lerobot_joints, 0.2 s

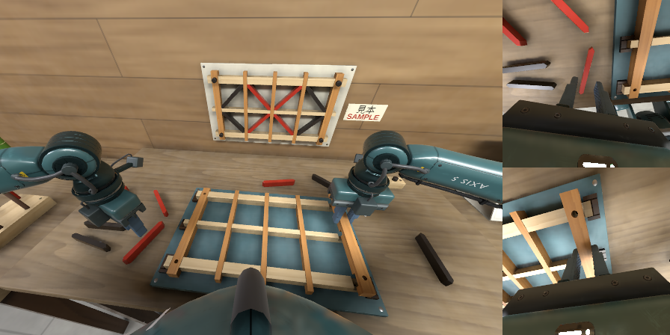R joints 80 63 -81 127 -94 93 70, 362 -238 61, 1 0 -100, -12 -99 0, 21. L joints 99 74 -98 133 -87 89 -147, 327 275 78, 0 -1 -100, -43 -90 1, 31. Torso joints 323. Base. Head 0 40. Camera 114 0 440, 77 0 -64, 0 -100 0
{"right_j1.pos": 80.2, "right_j2.pos": 62.8, "right_j3.pos": -80.7, "right_j4.pos": 126.5, "right_j5.pos": -93.6, "right_j6.pos": 93.0, "right_j7.pos": 69.8, "right_grip.pos": 19, "left_j1.pos": 99.3, "left_j2.pos": 73.9, "left_j3.pos": -98.3, "left_j4.pos": 132.6, "left_j5.pos": -87.3, "left_j6.pos": 88.5, "left_j7.pos": -146.9, "left_grip.pos": 29, "t1.pos": 322.9, "forward.pos": 0.0, "left.pos": 0.0, "turn_left.pos": 0.0, "pan.pos": -0.1, "tilt.pos": 40.0}

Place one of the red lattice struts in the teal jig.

{"right_j1.pos": 79.5, "right_j2.pos": 63.0, "right_j3.pos": -81.1, "right_j4.pos": 126.4, "right_j5.pos": -94.5, "right_j6.pos": 92.3, "right_j7.pos": 69.5, "right_grip.pos": 1, "left_j1.pos": 97.6, "left_j2.pos": 73.5, "left_j3.pos": -99.2, "left_j4.pos": 132.6, "left_j5.pos": -89.6, "left_j6.pos": 87.4, "left_j7.pos": -146.4, "left_grip.pos": 29, "t1.pos": 322.8, "forward.pos": 0.0, "left.pos": 0.0, "turn_left.pos": 0.0, "pan.pos": -0.2, "tilt.pos": 39.9}
